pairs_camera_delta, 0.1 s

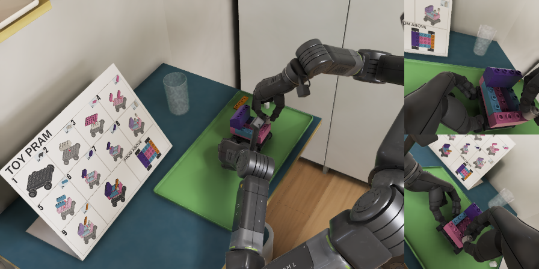R 179 -49 1325, 5 72 70, -98 -9 17, 7, tips 15 34 124, 24 56 126, 7 55 125, -10 43 56, -22 42 51. L 113 34 1344, 41 -6 91, 90 15 -40, 44, tips 16 -18 124, 24 -77 125, 7 -77 125, -10 -40 66, -21 -39 59. Base. Camera 1034, -8 -70 -71

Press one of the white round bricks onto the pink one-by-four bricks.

R: position x=+1 y=-1 z=-1 rotation rx=-1.1 ry=-0.6 rz=+0.6 grip=-7 thumb thumb_x=+3 thumb_y=+13 thumb_z=-4 index index_x=-3 index_y=-12 index_z=-5 middle middle_x=+0 middle_y=-3 middle_z=-1 ring ring_x=+0 ring_y=+0 ring_z=+0 little little_x=+1 little_y=-1 little_z=+1 | L: position x=+0 y=+3 z=+2 rotation rx=-0.3 ry=-0.3 rz=+0.2 grip=-1 thumb thumb_x=-5 thumb_y=-1 thumb_z=+0 index index_x=+0 index_y=+0 index_z=+0 ring ring_x=+0 ring_y=+0 ring_z=-1 little little_x=+0 little_y=+0 little_z=+0 | base forward=+0 left=+0 turn_left=+0.0
